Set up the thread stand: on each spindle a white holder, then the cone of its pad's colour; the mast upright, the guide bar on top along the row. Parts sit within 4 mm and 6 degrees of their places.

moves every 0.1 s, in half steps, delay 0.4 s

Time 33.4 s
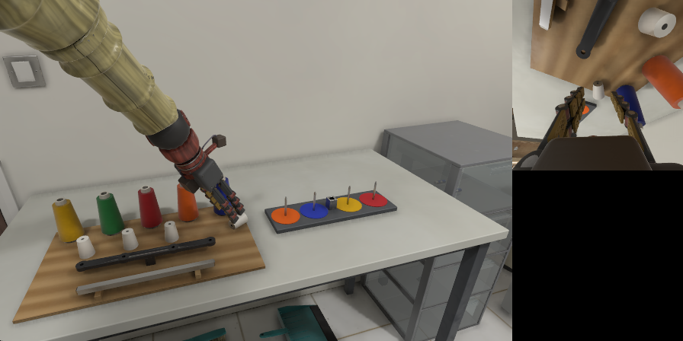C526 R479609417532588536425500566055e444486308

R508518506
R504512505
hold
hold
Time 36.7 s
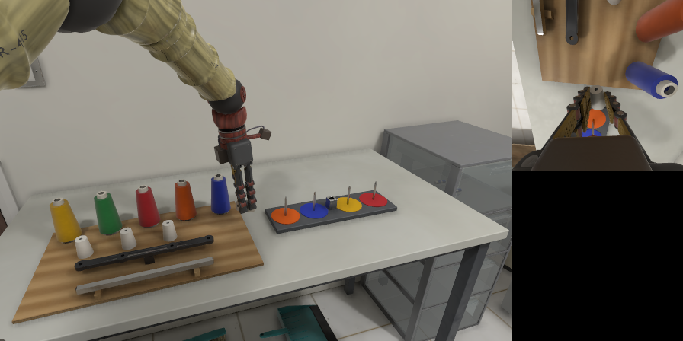C526 R491607424508600504459500591029e456490330

R516490500495526525500
R514490501497526525500
R514490501499526524500
R517488502499528524500
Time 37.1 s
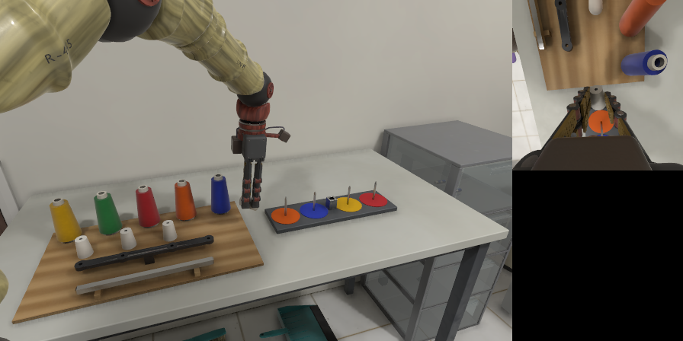C526 R494605424491600498478500598029e463493336

R517490502500528526500
R514492501503526526500
R515490503505526525500
R517490502505526525500
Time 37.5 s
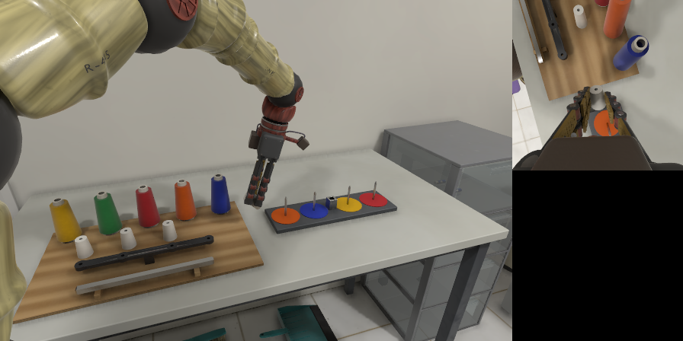C526 R498604425472596500498500600029e471496339

R517490502506526523500
R517490502507528525500
R514490501509528524500
R517492502509526524500
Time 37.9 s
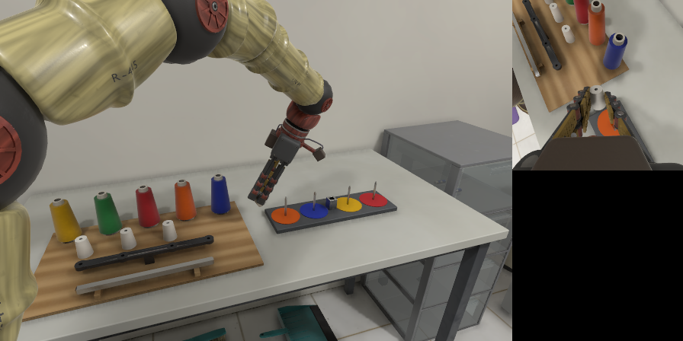C526 R501602426455589509518500598029e478499339

R517490502511526522500
R517492502512526521500
R517490502512528521500
R517490502515528521500
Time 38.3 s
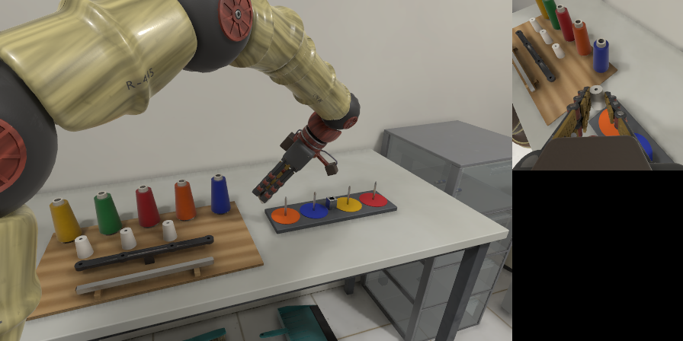C526 R505601426443579524538500592029e485500336

R518490503516526520500
R518490503516526520500
R518490503515526519500
R518492500517526517500
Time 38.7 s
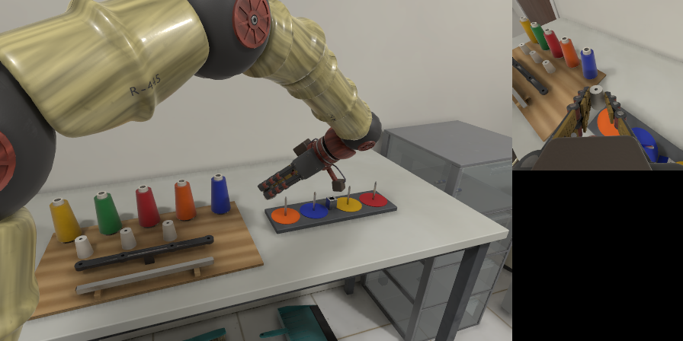C526 R509600428438566542556500583029e489502332

R520490502517524515500
R521490501514520511500
R523494502511514507500
R525496503505508503500
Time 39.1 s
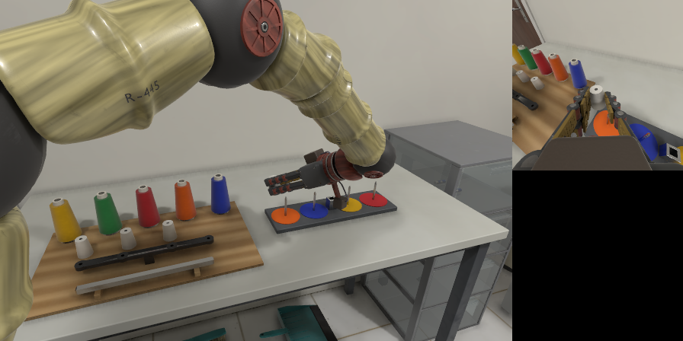C526 R513599429439550561571500570029e492503328

R518498500
R510500500
R502500499
hold
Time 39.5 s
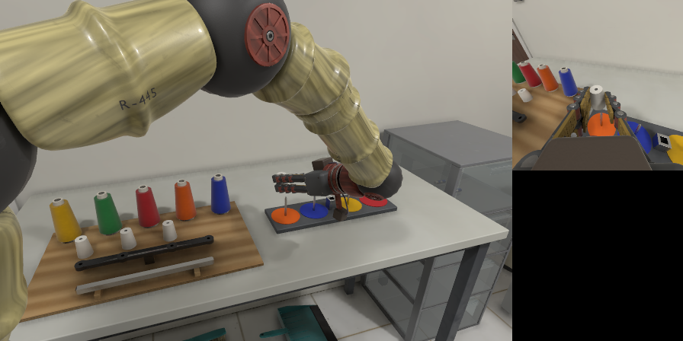C526 R518598430445540573580500560029e493505325

R497498497
hold
hold
hold
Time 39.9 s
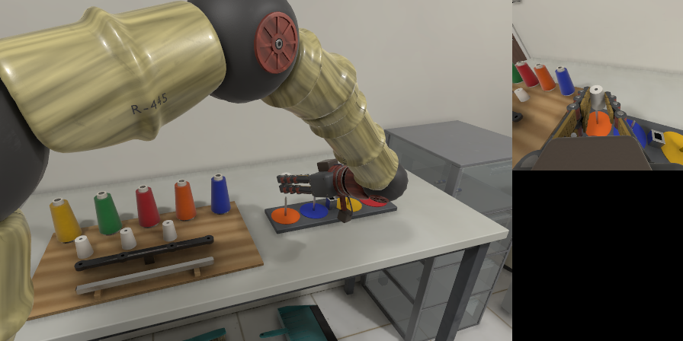C526 R520599430445539574580500560029e495506325

hold
hold
R497494497
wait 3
R498506494
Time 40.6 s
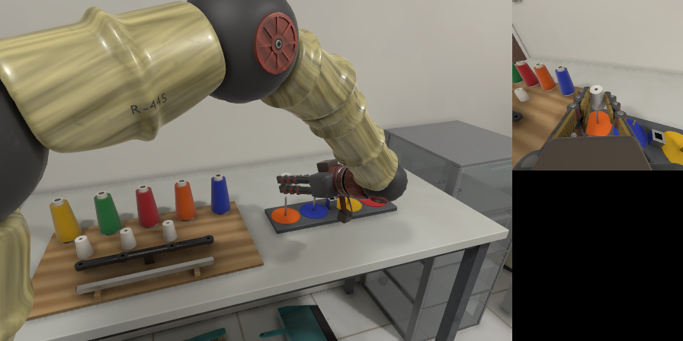C526 R520599430445539574580500560029e495506325

R498516491498500501500
R498522491498500504500
R499522496498500504500
R500526497497500503500
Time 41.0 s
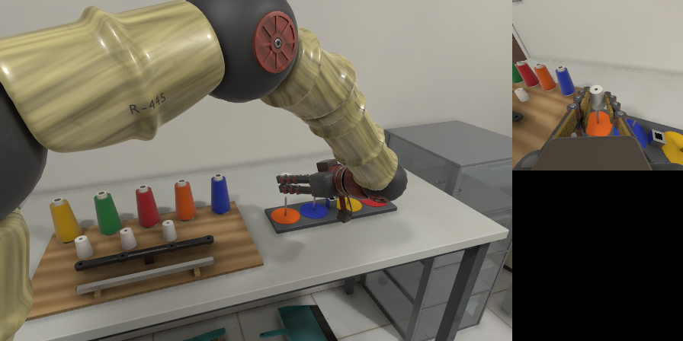C526 R520599430445539574580500560029e495506325

R499528498497500503500
R499540498497500503500
R499548498497502503500
R499542498
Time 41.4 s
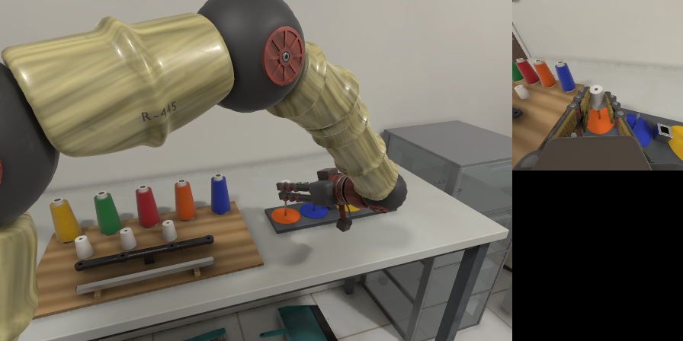C526 R520604429444539573580503560029e497509326

R499530498
R497518497
R497510497
R500504497
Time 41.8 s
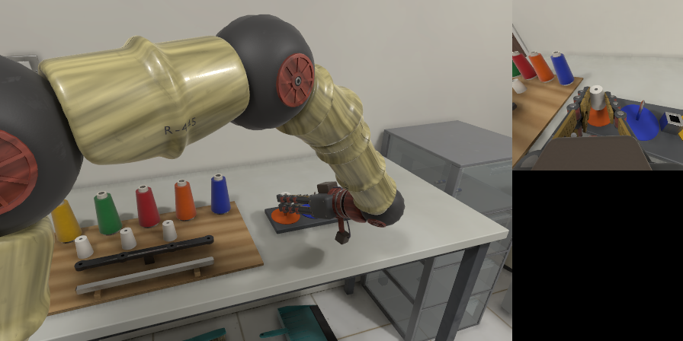C526 R520614429443540572580506560029e500514329

hold
R499496498
hold
R497496497500498500527
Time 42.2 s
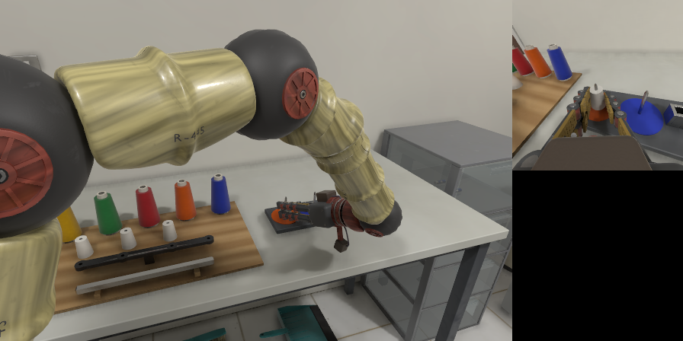C526 R520618429443540572580506559029e501517330

hold
R499494498500500500500
hold
hold
hold
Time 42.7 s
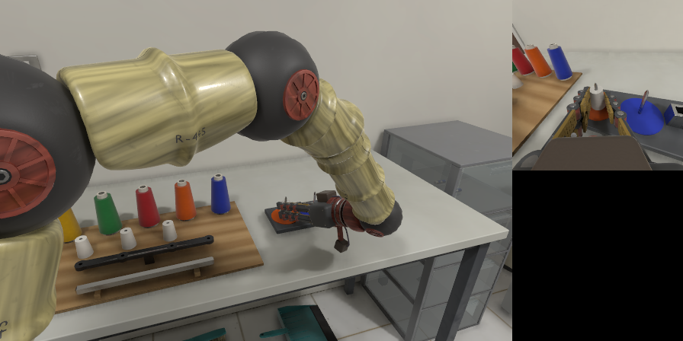C526 R520619429443540572580506560029e501518330

R500494497
R505488491
R510478481
R513466471
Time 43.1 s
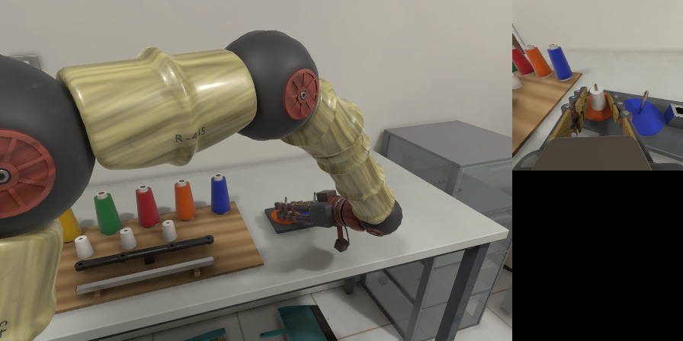C526 R520618429443540572580506560046e501518330

R511456466
R490458462495498497500
R464462465488496492500
R450470471482496484500
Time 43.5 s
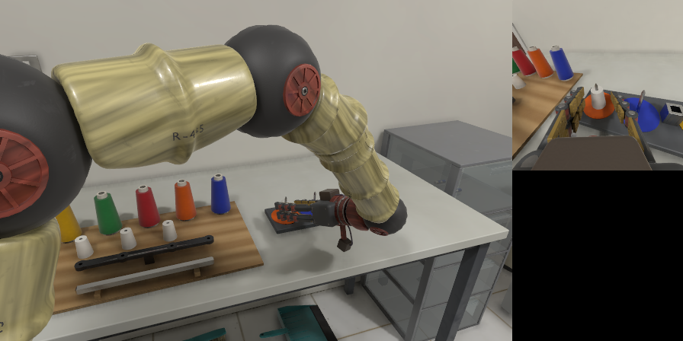C526 R521616426443540572580507560056e501516329

R450478476475494479500
R450484479471494477500
R448486480471494477500
R441486478473496476500
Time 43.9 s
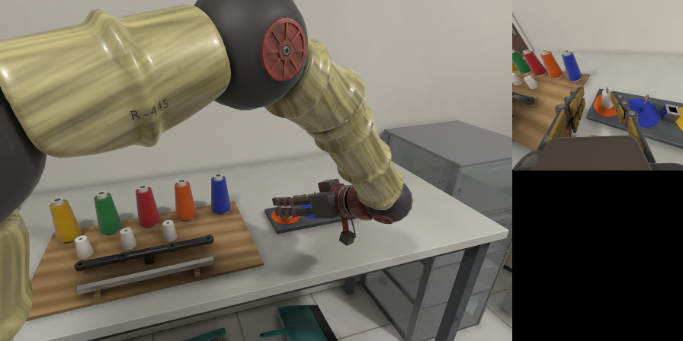C526 R518608419444546569579506560056e496507323

R434486479471498474500
R421486476470504476500
R411484477471510477500
R402484474476516481500
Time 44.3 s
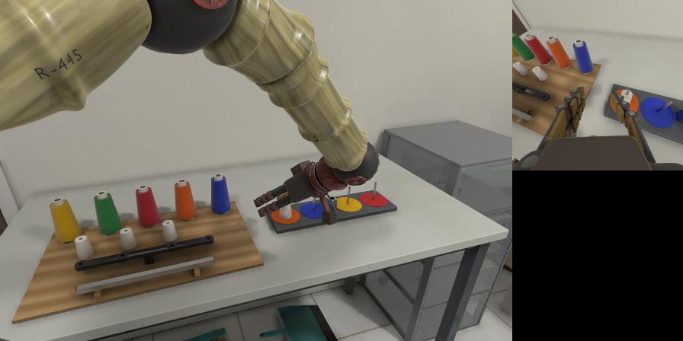C526 R507605415452568555578505562056e483494319

R399484474480522485500
R400484476484528490500
R407486478488534494500
R415488481490536498500
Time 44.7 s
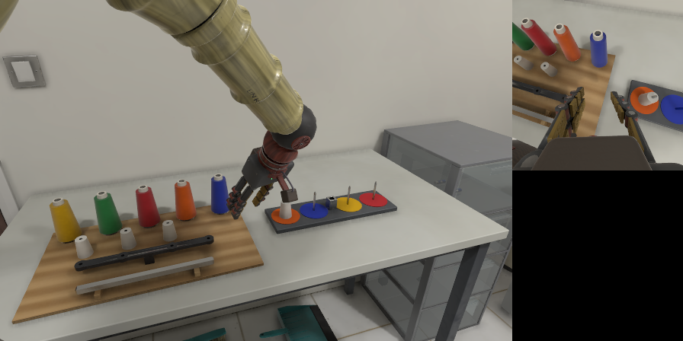C526 R489602411469585542582502557056e465483313

R424490482494536499500
R431494484497538500500
R435498486498538501500
R437502489498534501500
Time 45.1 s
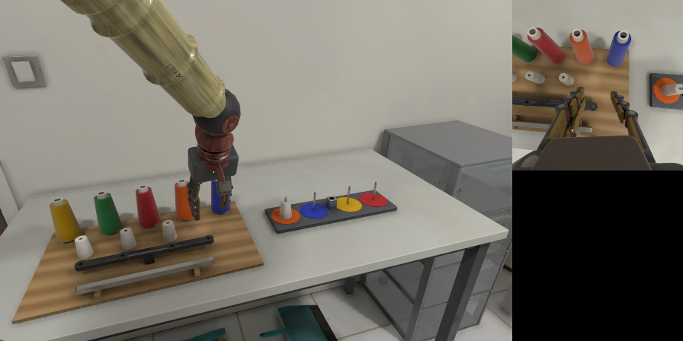C526 R469600406485591538593500536056e450475302

R440506492498528501500
R452514498498518501500
R466520502501508502500
R483518504
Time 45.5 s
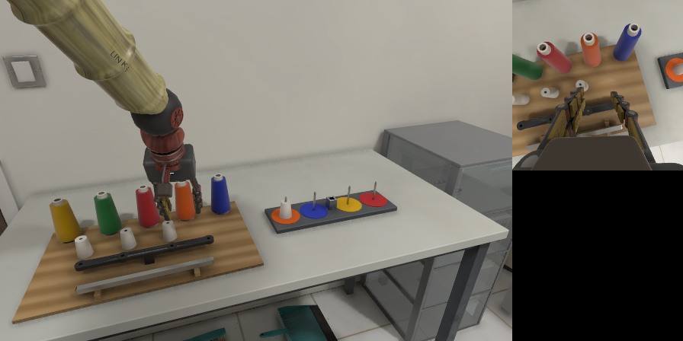C526 R453599404497592539600499509056e443470296

R494510502500502503500
R500502500
R502500499500500500500
hold
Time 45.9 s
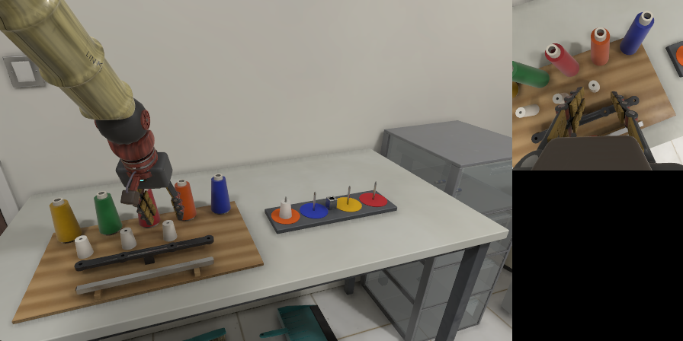C526 R443603404501592539600499498056e441470297

hold
hold
hold
hold
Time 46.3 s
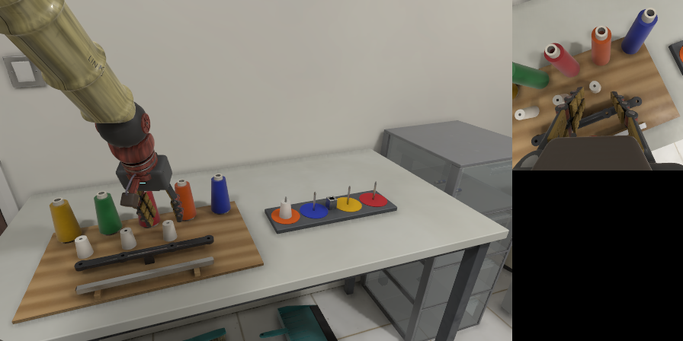C526 R443604404501592539600500498056e441470299

R503498497
hold
R502498499
hold
R502498499
R500498500
R498506507
R494518515
R493534523
R494544528
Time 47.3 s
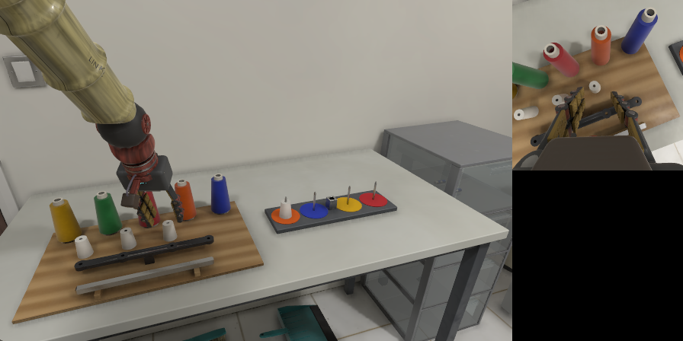C526 R443604404501592539600500498056e441470299

R496542521
R500532513
R502522506
R502514506
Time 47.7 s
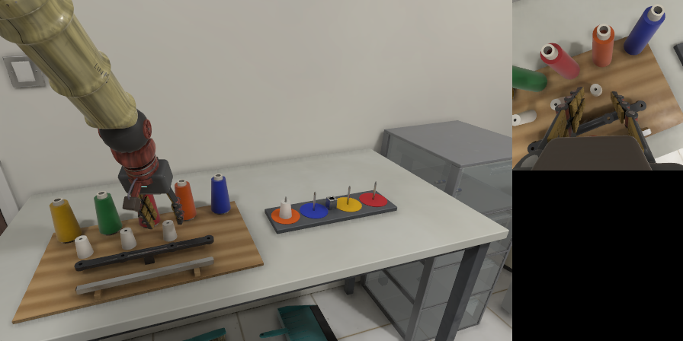C526 R442609408501592539600500498056e441472305

hold
hold
hold
R500498497500500500468
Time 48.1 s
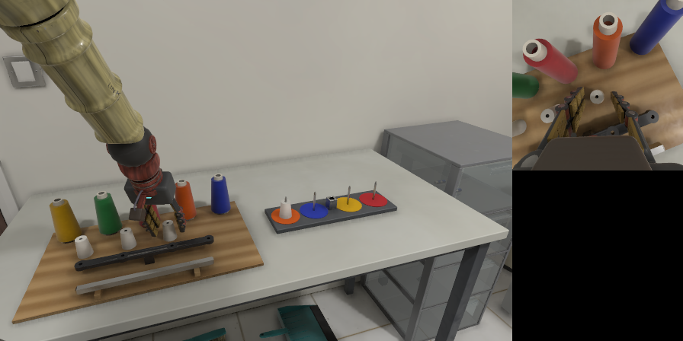C526 R442617412501592539600500498056e441476314

hold
hold
hold
hold
hold
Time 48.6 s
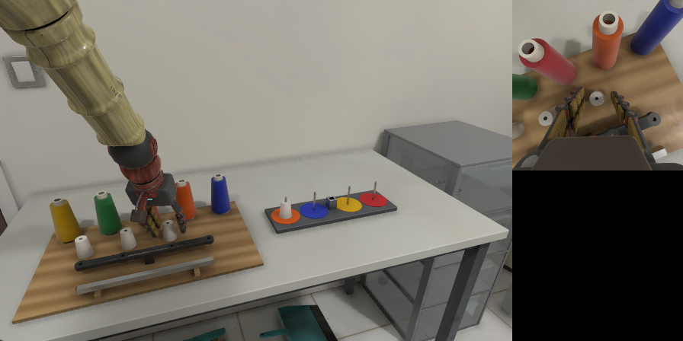C526 R442618412501592539600500498056e441476315

hold
hold
hold
hold
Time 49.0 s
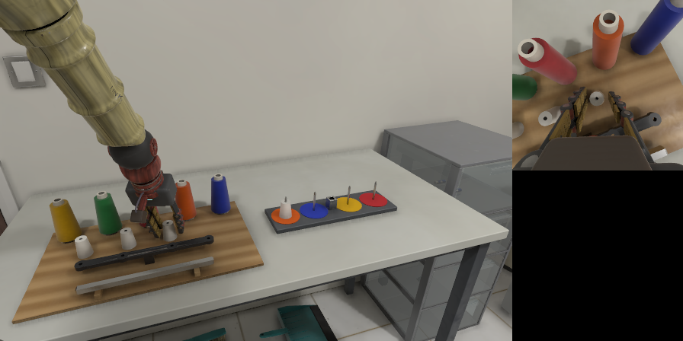C526 R442618412501592539600500498041e441476315

R502496499500500500493
R502488499500500500504
R502476499
R511460501
R528450506
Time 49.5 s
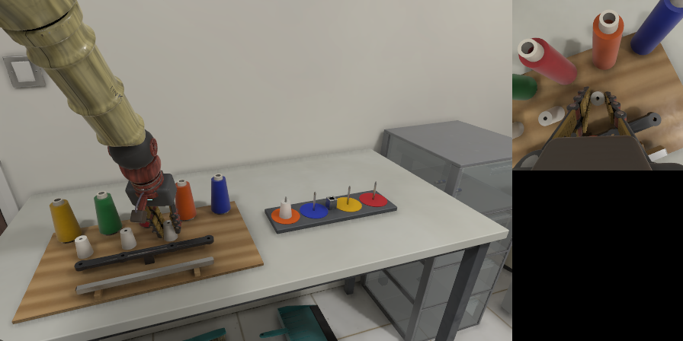C526 R442618412501592539600500498029e441476315

R555446514500504500500
R582452521500510500500
R597462524500514500500
R604472526500514500500
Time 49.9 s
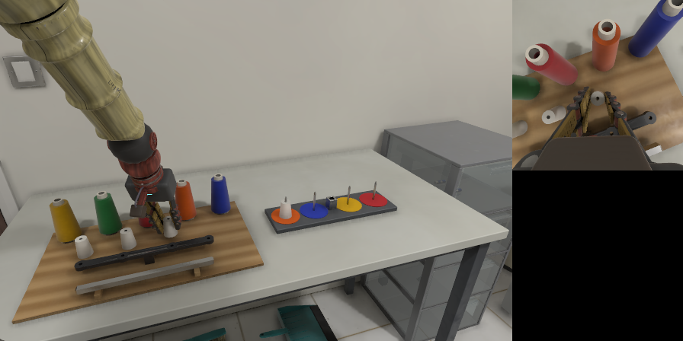C526 R443614412501592539600500498029e441475312

R607478526502516499500
R607482526500518497500
R607484526500518497500
R608486528502518499500
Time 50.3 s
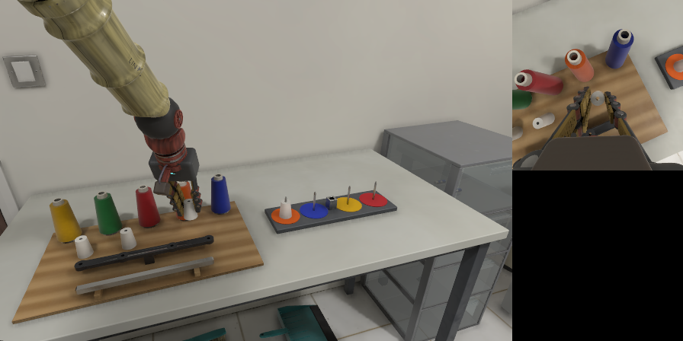C526 R459604417503592539600501492029e445473310

R607488526502518499500
R607486526500516497500
R607484526500516497500
R604486526502518499500
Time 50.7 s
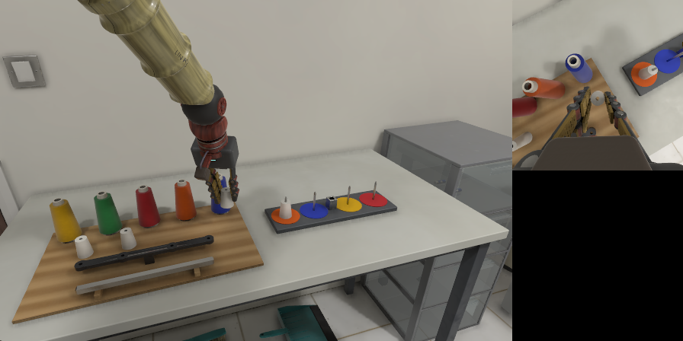C526 R482601423507592538598501480029e452474316

R604486526502518499500
R605486528500516497500
R607486526500516497500
R604486526502516499500
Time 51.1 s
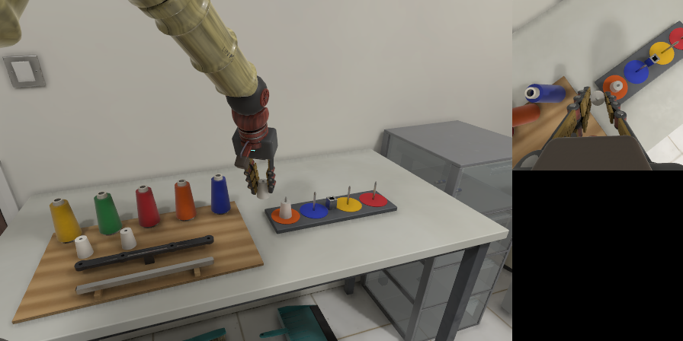C526 R505598429512592537595501468029e460478323

R604484526502518499500
R604484526502518499500
R605486528502516499500
R605486528500516497500
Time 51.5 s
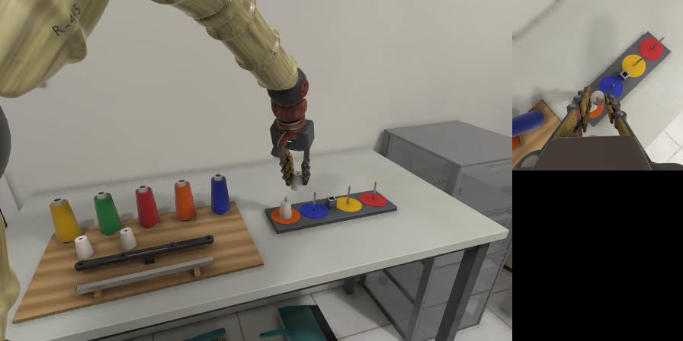C526 R529596435516592535590501457029e470483331

R606486525500516497500
R601488526503516497500
R594494524503512497500
R585500521
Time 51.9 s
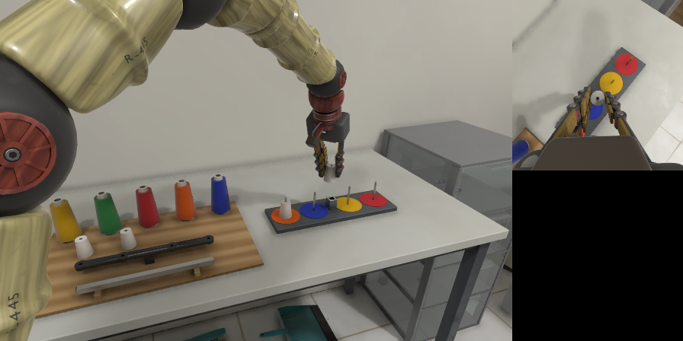C526 R552594441520592533584501446029e482491338

R561508515502504499500
R539514510
R518510503
R506506501
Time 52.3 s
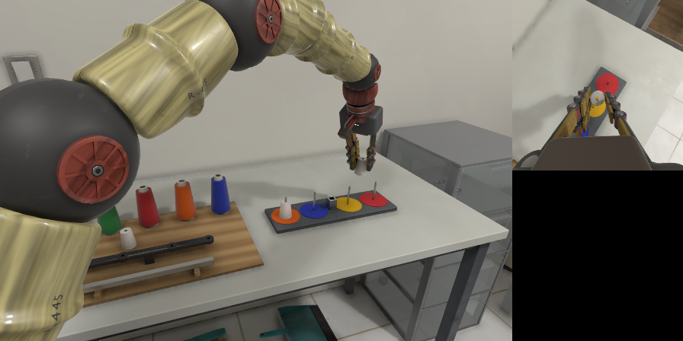C526 R575593447524592530577501437029e494503346

R500502497
hold
hold
R497496497
